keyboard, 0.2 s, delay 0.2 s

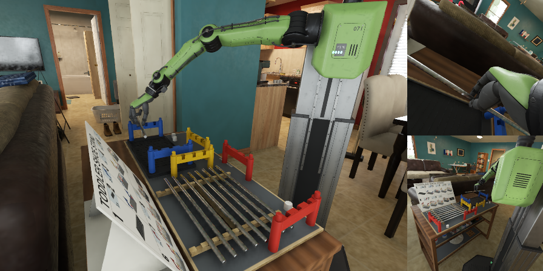R -285 289 945, 0 100 -3, -93 -2 -36, 7, tips 14 36 125, 22 57 127, 4 58 125, -10 40 66. Base. Camera 441, 1 34 94, 100 -3 0

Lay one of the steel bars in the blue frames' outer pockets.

> a1 f1 s2 x7 B -9 0 1.0
